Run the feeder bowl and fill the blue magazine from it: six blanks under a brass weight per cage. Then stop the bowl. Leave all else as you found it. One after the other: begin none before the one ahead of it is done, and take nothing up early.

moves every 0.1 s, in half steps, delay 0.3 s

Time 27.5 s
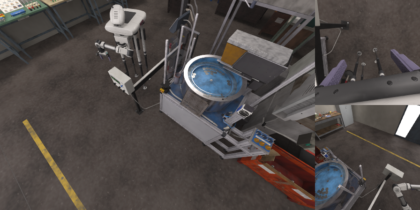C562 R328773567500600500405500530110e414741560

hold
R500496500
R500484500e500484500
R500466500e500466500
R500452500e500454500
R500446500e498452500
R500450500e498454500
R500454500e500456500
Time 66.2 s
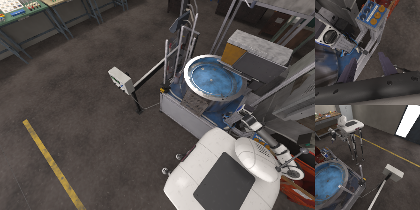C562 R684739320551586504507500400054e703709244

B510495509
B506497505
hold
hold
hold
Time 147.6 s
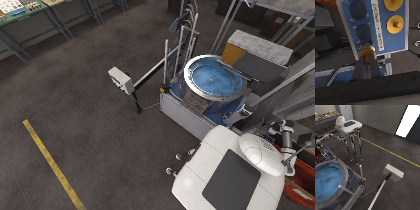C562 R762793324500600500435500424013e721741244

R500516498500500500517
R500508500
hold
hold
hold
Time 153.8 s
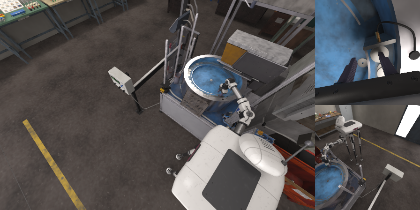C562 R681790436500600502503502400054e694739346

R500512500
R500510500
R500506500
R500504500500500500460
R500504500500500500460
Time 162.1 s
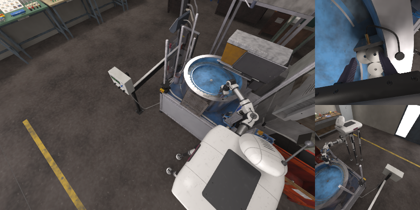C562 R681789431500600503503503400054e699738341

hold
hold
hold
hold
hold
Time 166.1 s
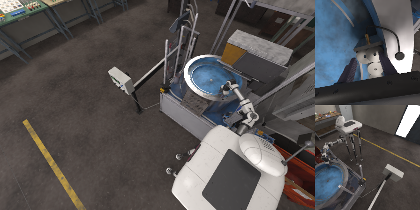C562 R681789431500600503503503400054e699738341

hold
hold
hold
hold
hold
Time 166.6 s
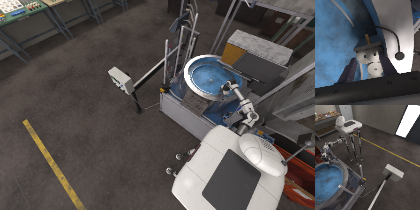C562 R681789431500600503503503400054e699738341

hold
hold
hold
hold
hold
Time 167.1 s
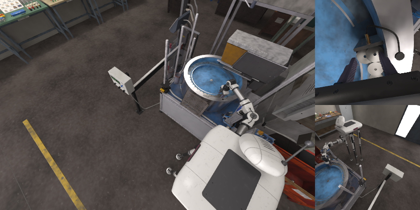C562 R681789431500600503503503400054e699738341

hold
hold
hold
hold
hold
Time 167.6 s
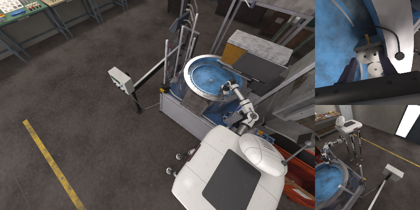C562 R681789431500600503503503400054e699738341

hold
hold
hold
hold
hold
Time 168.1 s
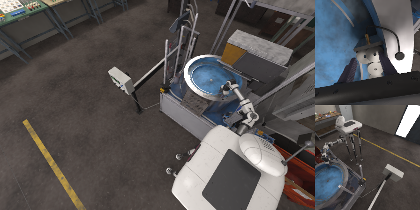C562 R681789431500600503503503400054e699738341

hold
hold
hold
hold
hold
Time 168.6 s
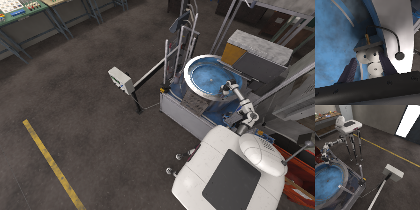C562 R681789431500600503503503400054e699738341

hold
hold
hold
hold
hold
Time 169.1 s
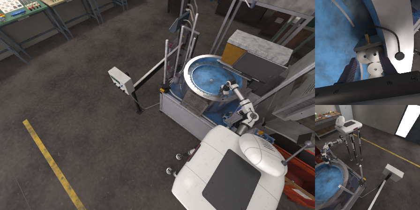C562 R681789431500600503503503400054e699738341

hold
hold
hold
hold
hold
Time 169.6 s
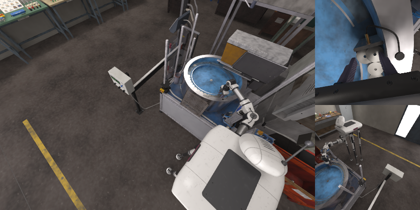C562 R681789431500600503503503400054e699738341

hold
hold
hold
hold
hold
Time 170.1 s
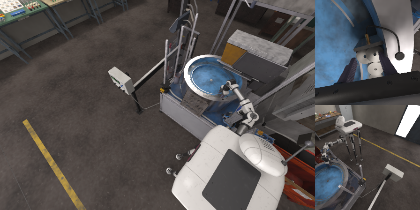C562 R681789431500600503503503400054e699738341

hold
hold
hold
hold
hold
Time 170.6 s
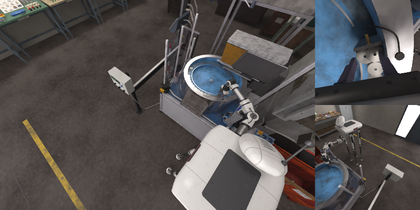C562 R681789431500600503503503400054e699738341

hold
hold
hold
hold
hold
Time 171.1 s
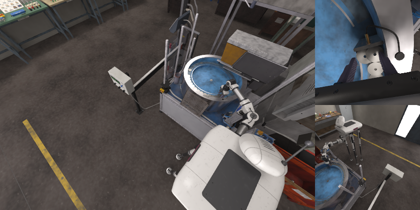C562 R681789431500600503503503400054e699738341

hold
hold
hold
hold
hold
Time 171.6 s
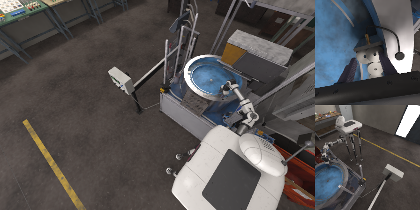C562 R681789431500600503503503400054e699738341

hold
hold
hold
hold
hold
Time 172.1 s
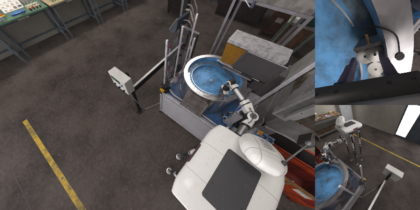C562 R681789431500600503503503400054e699738341

hold
hold
hold
hold
hold
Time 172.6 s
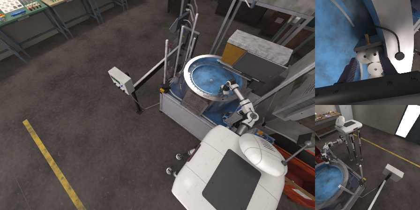C562 R681789431500600503503503400054e699738341

hold
hold
hold
hold
hold
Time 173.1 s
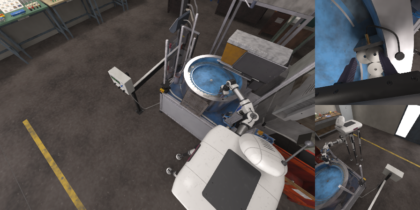C562 R681789431500600503503503400054e699738341

hold
hold
hold
hold
hold
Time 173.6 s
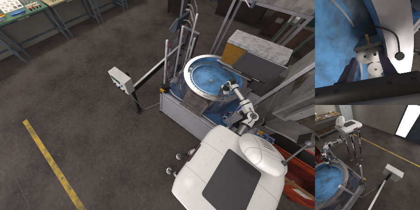C562 R681789431500600503503503400054e699738341

hold
hold
hold
hold
hold
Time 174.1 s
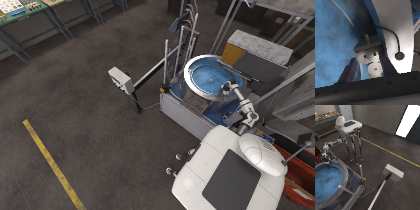C562 R681789431500600503503503400054e699738341

R500496528
R499494557
R496496576
R498500575
R499506557
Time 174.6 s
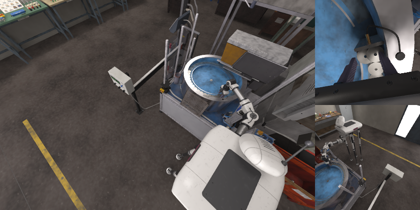C562 R681789433500600503503503400054e698738342

R499512535
R501516516
R501514506
R501510496
R500504488
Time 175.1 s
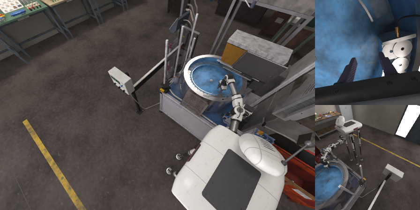C562 R680790448500600502503502400054e677742357

R501500484
R501500480
R502500475
R502502473
R498500478
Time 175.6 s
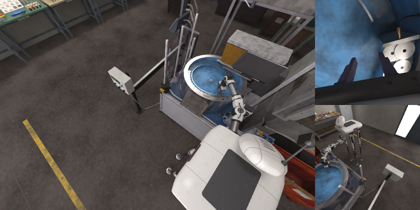C562 R680791447500600503503503400053e681742355

R500498488
R499490494
R501480494
R501478480
R502488461
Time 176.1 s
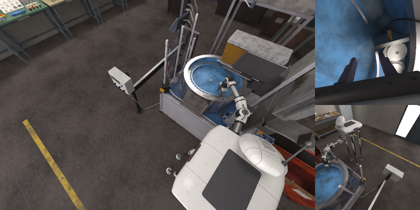C562 R681791442500600503503503400054e688741351

R505500453
R507506454
R503510469
R501512484
R499512496
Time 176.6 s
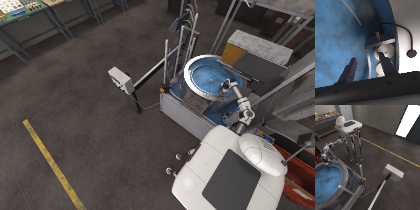C562 R681788434500600503503503400054e697738343

R500512502
R498506512
R496504523
R496504527
R497504521
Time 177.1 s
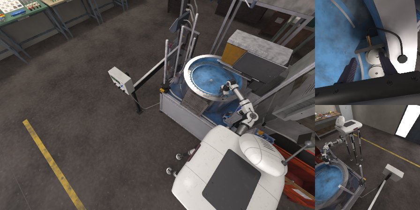C562 R682790431500600503503503400055e699739341

R500496510
R500490500
R501490480
R502494463
R503498469
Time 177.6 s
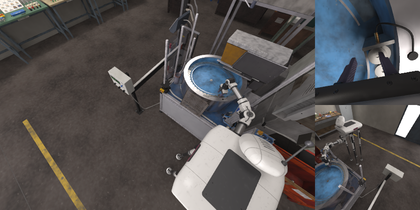C562 R681790436500600502503502400054e695739345

hold
hold
hold
R500506498
R499512496
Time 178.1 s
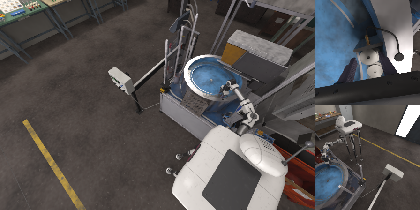C562 R681789431500600503503503400054e700738341

R499514496
R500510500
R500506500
hold
R500506500500500500460
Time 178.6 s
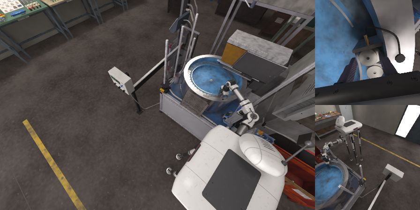C562 R681791430500600503503503400054e700738340

R500506500500500500460
R500506500500500500460
hold
R500504502502500500460
R500504502502500500490
R500504502500500500490
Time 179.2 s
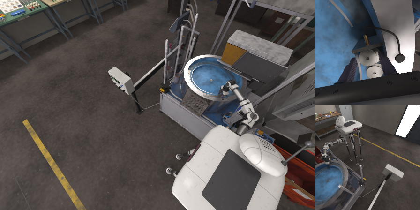C562 R681791430500600502503502400047e700739341

R500504500500500500490
hold
hold
hold
hold
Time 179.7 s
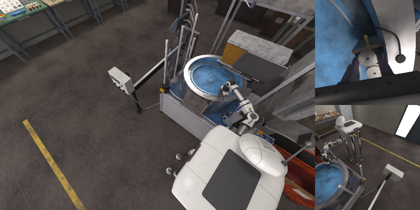C562 R681791430500600503503503400044e700739340

hold
R500482500
R500456500
R504422497
R507402491
R519394477
R530398461498502500500
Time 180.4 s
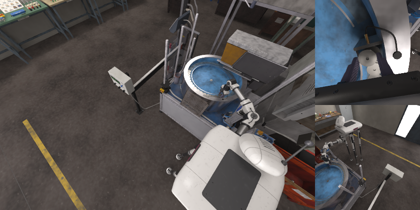C562 R681783430500600503503503400044e699735340

R547414442498506500500
R557432428500508500500
R566452418500512500500
R569466414498516500500
R573480409498518500500
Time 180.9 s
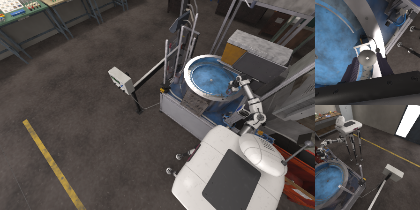C562 R689760420500600503501503400044e701725334

R572488407498518500500
R574494407498520500500
R572498407498520500500
R572500407498520500500
R574500409498520502500
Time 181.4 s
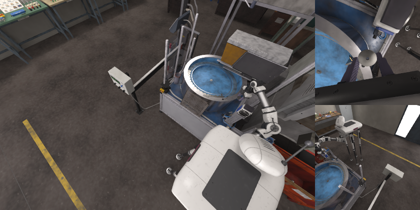C562 R709753395501600502484502401044e716720307

R574500409498520502500
R574500407498520500500
R572500407498520500500
R572500407498520500500
R574502409498520500500
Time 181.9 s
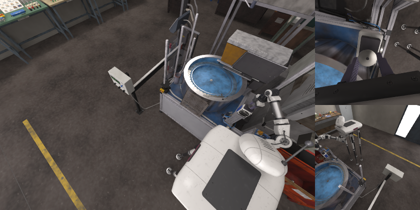C562 R726753373500600502469502405044e721720288

R574502409500520500500
R574506409500520500500
R573512409498520500500
R571522410498520500500
R569532412498518498500
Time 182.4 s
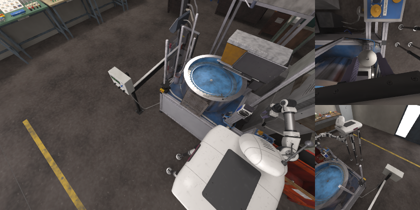C562 R745754349500600501452501412044e722722267

R568544416500516498500
R564556421500514500500e494524450
R556574430500512500500
R546588444
R532600460498502500500
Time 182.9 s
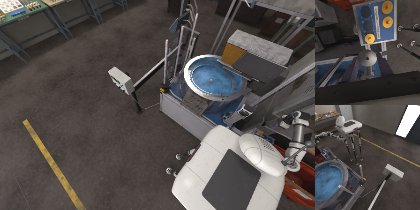C562 R765764324500600500437500422044e720728249

R522600474
R510584486
R503560493
R500532498
hold
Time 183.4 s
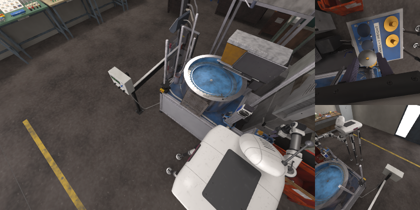C562 R773786315500600499435499424044e720738243

hold
hold
hold
R500504502
R500512502
R500522500
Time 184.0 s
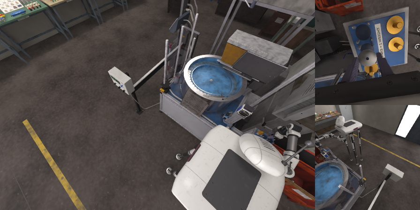C562 R773792314500600500435500424044e720742241

R500530500
R500538500
R500544500
R500542500
R500536500
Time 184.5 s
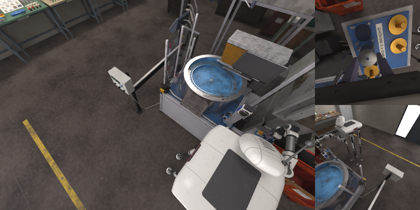C562 R773798315500600499435500424044e721745241

R500526500
R500516500502500500510
R500506500
R500502500
hold
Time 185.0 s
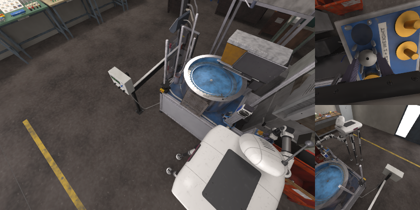C562 R773806315500600500435500424044e721749241

hold
hold
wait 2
R500480500
R500456500
R500426502
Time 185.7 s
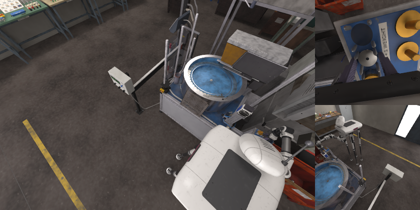C562 R773806315500600500435500424054e721749240

R497408505
R492394511
R484394517
R476396528498498500500
R470402539498494500500
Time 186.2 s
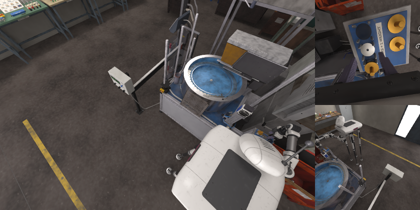C562 R772787316500600501435501424054e720739242

R458412553500490500500
R451424563500488500500
R443440572500484500500
R438452579500482500500
R434466583500482500500
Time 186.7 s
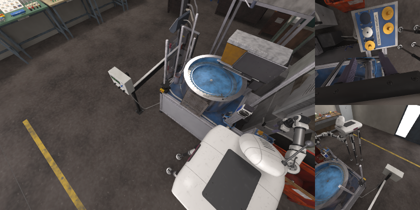C562 R765765325500600500439500421054e720729248

R433474586502482500500
R431484588502480500500
R431490588500480502500
R429496588500482502500
R431500588502482500500
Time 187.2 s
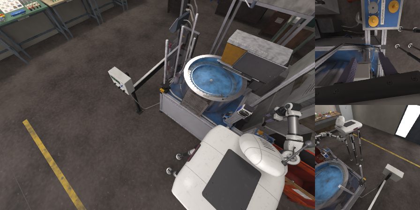C562 R746754349501600501454501411054e721721265

R429502588502482500500
R431500588500482500500
R431500588500480500500
R429500588502480500500
R429500588502482500500
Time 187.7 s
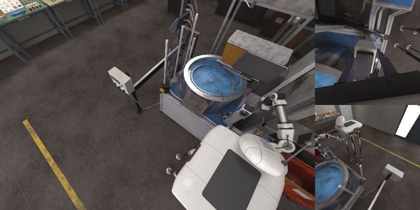C562 R728753372500600501469501405054e721720285

R431500590502482500500
R431500590502482500500
R429502588502482500500
R429506588502482500500
R431512588502482500500
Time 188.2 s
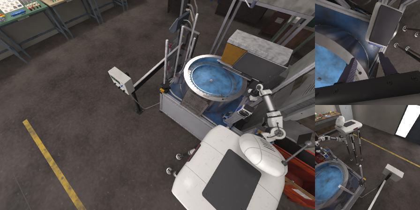C562 R712753393500600501485501401054e717719303

R433520586502484500500
R432530584502486500500
R436544579502490500500
R445560572
R456576556500498500500
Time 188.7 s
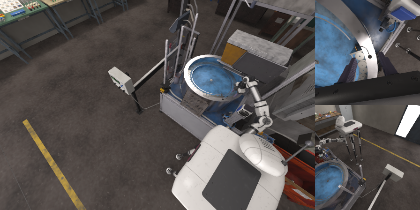C562 R694757415500600502500502400054e706721325

R470586539
R485576521
R495556509
R500530502
hold
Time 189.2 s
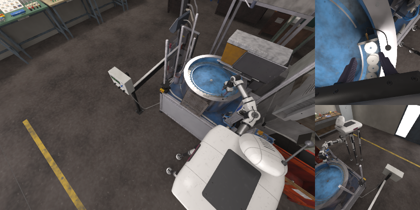C562 R682775430500600502503502400054e697730341

hold
hold
R500508502
R499518504
R499532506
R499542508
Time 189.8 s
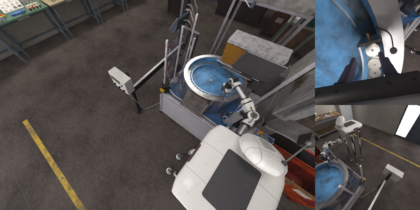C562 R682781431500600502503502400054e698734341

R501544508
R501536504
R500522500
R500514502
R500506510
